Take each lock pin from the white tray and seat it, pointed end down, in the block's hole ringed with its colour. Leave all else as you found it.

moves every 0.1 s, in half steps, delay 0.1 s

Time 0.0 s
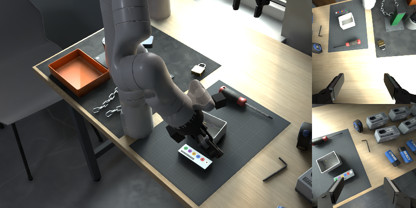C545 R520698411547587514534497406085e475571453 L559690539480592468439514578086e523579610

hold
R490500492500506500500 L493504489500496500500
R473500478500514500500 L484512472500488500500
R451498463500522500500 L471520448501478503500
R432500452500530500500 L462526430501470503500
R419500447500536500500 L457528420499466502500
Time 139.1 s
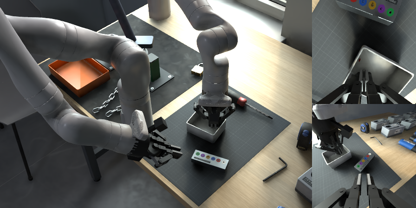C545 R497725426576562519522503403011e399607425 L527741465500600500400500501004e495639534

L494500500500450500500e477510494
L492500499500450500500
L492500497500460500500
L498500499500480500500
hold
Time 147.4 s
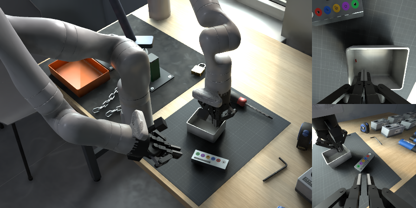C545 R497725426576562519522503403011e399607425 L529740466500600500419500558000e512636538

hold
L497502497
L496502494
L494502494
L494500494
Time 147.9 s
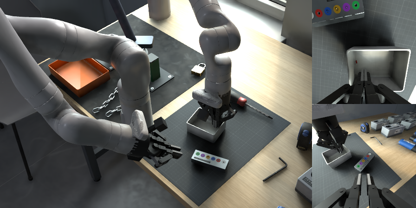C545 R497725426576562519522503403011e399607425 L529740465500600500419500558000e512638538

L496500494
L499498497
L500494500
L500486500
L501458498
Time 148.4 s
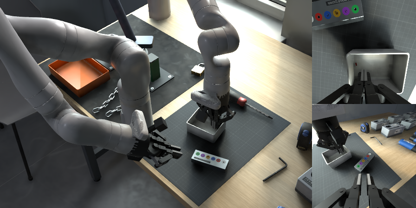C545 R497725426576562519522503403011e399607425 L528740464500600500419500558000e512638538

L500438500
L504446506
L508476513
L508496513
hold
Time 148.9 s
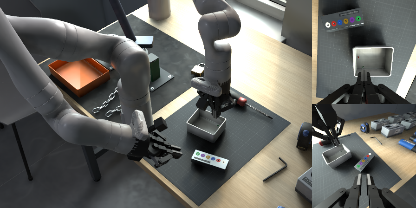C545 R497725426576562519522503403011e399607425 L529729465500600500419500558000e512632540

hold
hold
hold
hold
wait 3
L497508497500480500514
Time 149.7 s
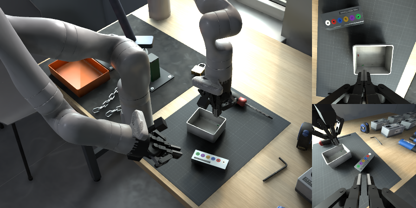C545 R497725426576562519522503403011e399607425 L529729465500600500419500558000e512632540

L496518494500464500500
L499538496500474500500
L505550497
L504548499500498500500
L502532501
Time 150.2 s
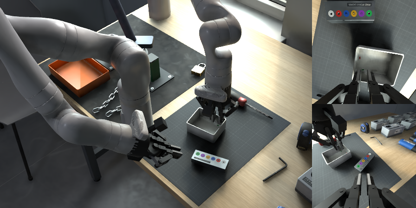C545 R497725426576562519522503403011e399607425 L530738465500600501410500543014e512637538

L501514498
L500510500
hold
L500500500
hold
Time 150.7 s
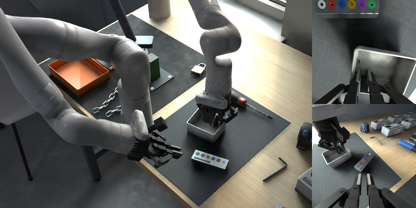C545 R497725426576562519522503403011e399607425 L530741465500600500410500543014e512638538

hold
hold
hold
hold
L500498500500494500500
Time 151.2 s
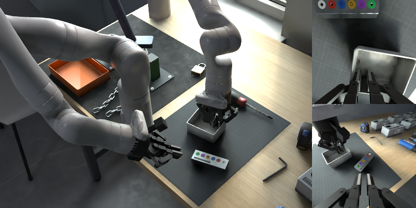C545 R497725426576562519522503403011e399607425 L530741465500600500410500543014e512638538

L500498500500488500500
L498498499500490500500
L495500503500494500500
L491500503500496500500
L488500504500496500500
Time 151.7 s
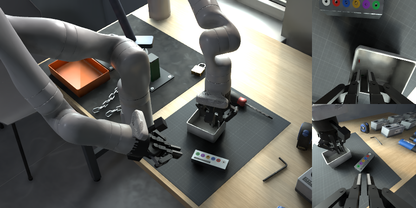C545 R497725426576562519522503403011e399607425 L529741465500600500407500535014e511637538

L484500505500494500500
L484500505500494500500
L485498506500494500500
L491498503
L496500501
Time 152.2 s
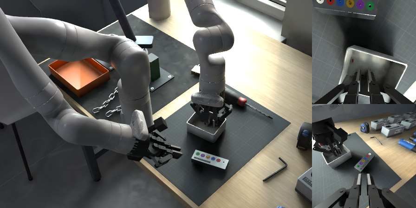C545 R497725426576562519522503403011e399607425 L525741466500600500405500531014e509634538

L497502501
hold
hold
hold
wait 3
L497500501500496500500
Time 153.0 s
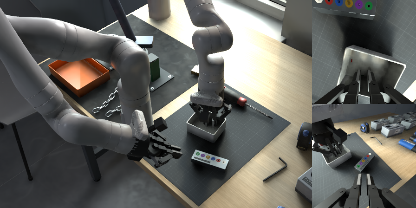C545 R497725426576562519522503403011e399607425 L525741466500600500405500531014e509634538

L493500502500492500500
L487498502500488500500
L482498502500482500500
L480500502500476500500
L480500502500476500500
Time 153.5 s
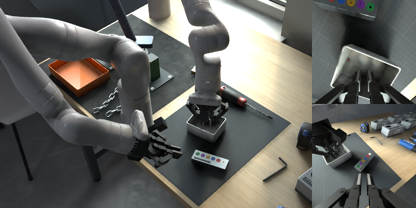C545 R497725426576562519522503403011e399607425 L521741467500600500401500517014e506632538

L482500502500478500500
L487500502500484500500
L491502501500492500500
hold
hold
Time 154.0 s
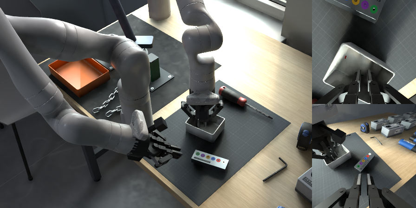C545 R497725426576562519522503403011e399607425 L518741467500600500400500504014e503631539

hold
hold
hold
hold
L503494499
L504490501500504500500
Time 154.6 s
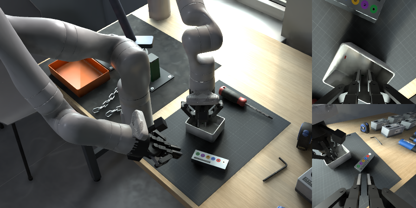C545 R497725426576562519522503403011e399607425 L518741467500600500400500504014e503631539

L507494511501526498500e518486510
L508502522501546496500e533484515
L505508516501534498500e526492511
L501510504500512500500e510502501
L500508500
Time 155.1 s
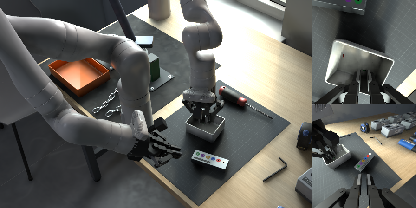C545 R497725426576562519522503403011e399607425 L519741470502600500404501528014e508628541

hold
hold
hold
hold
hold
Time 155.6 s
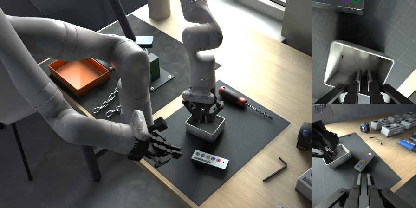C545 R497725426576562519522503403011e399607425 L519741470501600500404501528014e509629541

L501512504
L500516506503500499500
L500518506
hold
hold
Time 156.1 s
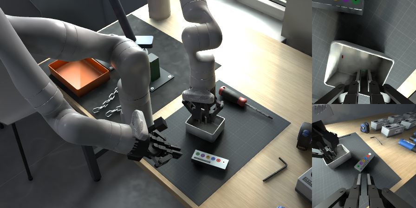C545 R497725426576562519522503403011e399607425 L519741470502600500404502528014e508628541

L500518506502500501493
hold
hold
hold
hold
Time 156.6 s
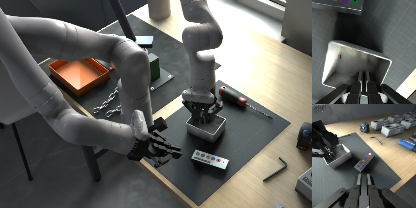C545 R497725426576562519522503403011e399607425 L519741470501600500404501529007e509628541

hold
L503504505503498499500
L501484503
L502450494
L503422486498504499500
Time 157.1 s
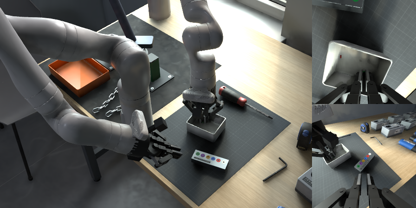C545 R497725426576562519522503403011e399607425 L519739471501600502404501528007e508627541

L504444480496520499500
L506486477494536498500
L506506468492552497500e527518496
L511500460491562495500e540524499
L510498459492562493500e542528499
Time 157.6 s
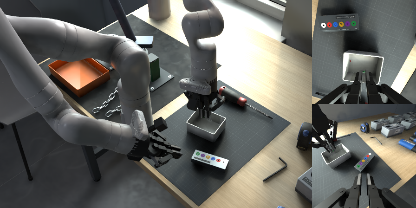C545 R497725426576562519522503403011e399607425 L521729463503600495418505557007e513628542

L508500463492556493500e536526499
L508500465492552493500e532524500
L509500467492550493500e525522500
L509502467492550493500
L507502466492548491500
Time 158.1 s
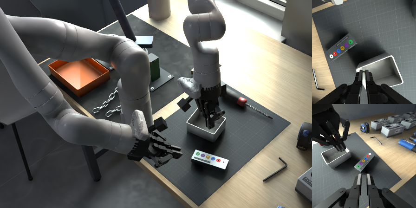C545 R497725426576562519522503403011e399607425 L523729453505599486458515590007e521635542

L507502466493548489500
L504502468493548489500
L506504468493548489500
L508506469494548487500
L509504467494546487500
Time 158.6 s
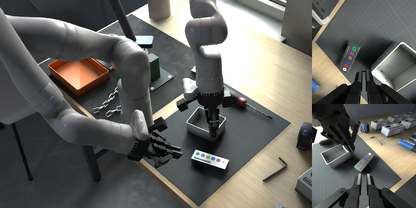C545 R497725426576562519522503403011e399607425 L525730444506597477505523597007e521640540

L507504466494546487500
L507506466494548485500
L507504466493548483500
L504504468493546483500e508526494
L506504468495546484500e512534496
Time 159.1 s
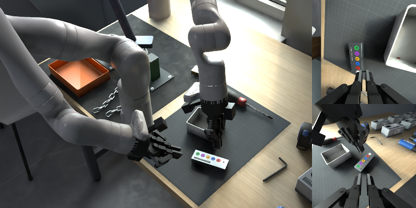C545 R497725426576562519522503403011e399607425 L527731435507595469551523583007e521646538

L510506470496544482500e510534495
L509504467494544481500e508532494
L506506468493542483500e502530494
L507504473495536484500e497522495
L505506479496528486500
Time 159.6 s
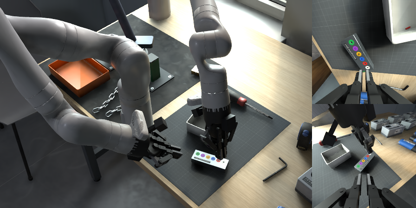C545 R497725426576562519522503403011e399607425 L530733427508592462583515554007e522655536

L500514487
L501522498498504499500
L500518500
L503508499
hold
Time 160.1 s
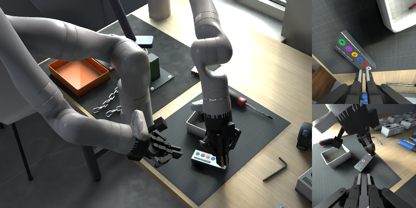C545 R497725426576562519522503403011e399607425 L530736425508591459589512545007e523657536

L500502500
hold
hold
hold
hold
hold
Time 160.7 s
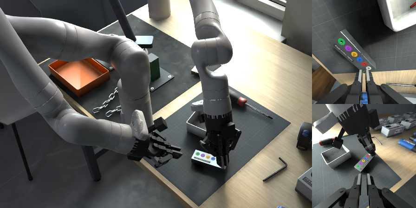C545 R497725426576562519522503403011e399607425 L530737425508591459588512545007e523657536

hold
hold
L500502500500500500504
hold
hold
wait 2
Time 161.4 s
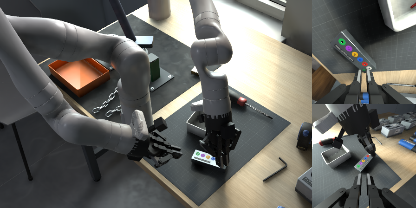C545 R497725426576562519522503403011e399607425 L530736425508591459589512545011e523657536

hold
hold
hold
hold
R500500500500500500504 L502494501
L501484504502498501500
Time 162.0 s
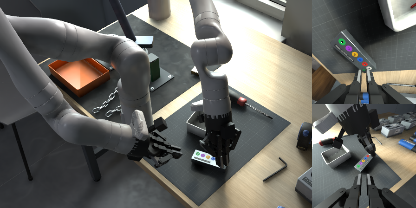C545 R497725426576562519522503403011e399607425 L530736425508591459589512545011e523657536

L496480520501494503500
L487478538501488504500
L487484557502482507500
L483484568503480511500e526416541
R506502500501498498500 L483480575504478512500e508402540
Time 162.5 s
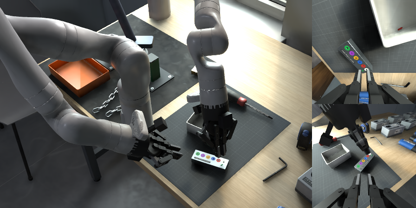C545 R497725426576562519522503403015e399607425 L527732434508592461583516554011e530641543

R524508498503494492500 L481478587506472513500e497398546
R546516494506488483500 L480478597506470515500e500404551
R570524494509480473500 L480474599506470515500e502412556
R587532493511476468500 L477474600506468513500e499422554
R596534492512476464500 L475476599506468513500
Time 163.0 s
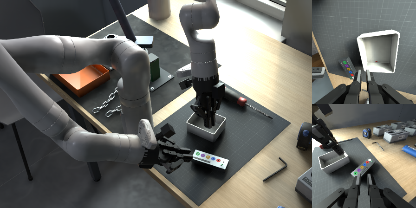C545 R509729425581548532534504406015e397633403 L522726460507594467562522575011e530615558

R589530494512480464500e532660399 L476478589504472512500
R565524496507486473500 L486482567506478508500
R539516496504492482500 L488488542504488506500
R518506498 L494494519503496503500
L499498504
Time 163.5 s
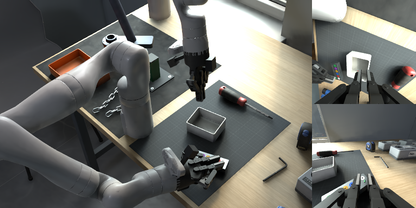C545 R527736423585524547548500413015e404661386 L518721478506595471544524587011e528604567

hold
L498500499500500500500
R500500500 L498500499
hold
hold
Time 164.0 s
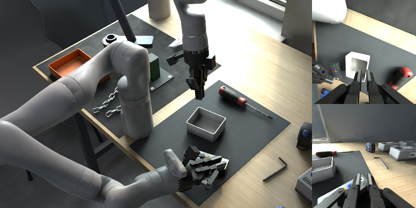C545 R527736423585525547548500412015e404660387 L517721478506596471543524587011e528604567

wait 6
R498504499500500500496
R498508499
R498510499
R500508500
R500506500
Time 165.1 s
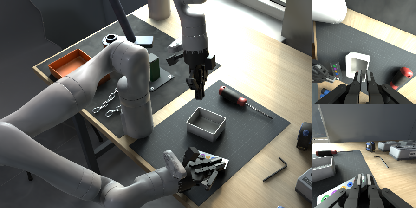C545 R527737423585525547548500412011e403662386 L517721478506596471543524587011e528604567

hold
hold
hold
hold
hold
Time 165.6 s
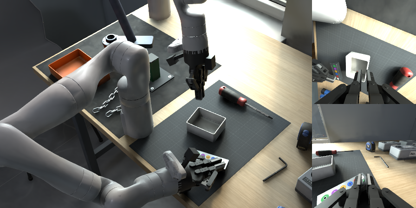C545 R527737423585524547548500412011e403662386 L517721478506596471543524587011e528604567

hold
hold
R500498500
R500494500
hold
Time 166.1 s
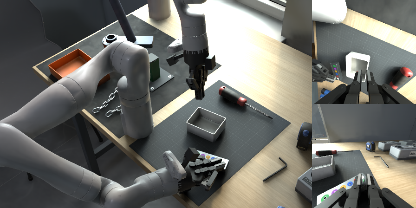C545 R527737423585524547548500412011e403661387 L517721478506596471543524587011e528604567

R502500501
R502504501
R500508500
hold
hold
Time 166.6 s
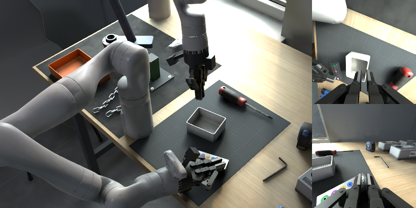C545 R527737423585524547548500412011e403662386 L517721478506596471543524587011e528604567

hold
hold
hold
R500504500500500500494
R500504500500500500494
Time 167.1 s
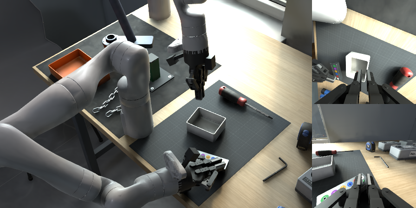C545 R527737424585524547548500412011e403663386 L517721478506596471543524587011e528604567

R500504500500502500495
hold
R501504498499500502500
hold
hold
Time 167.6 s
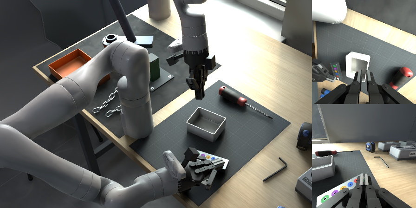C545 R527737424585524547548500412001e403663387 L517721478506596471543524587011e528604567

hold
R501494498
R500486500497500503500
R494486504489498509500
R489492509479496518500
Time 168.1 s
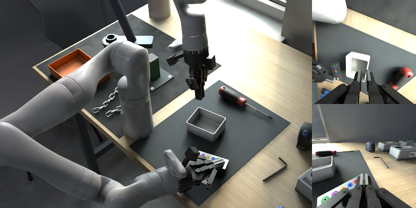C545 R527736424585526546548499412001e404657387 L517721478506596471543524587011e528604567

R485496514465490528500
R481496519456486538500
R478496520454484542500
R478498520456482544500
R481498519463480542500
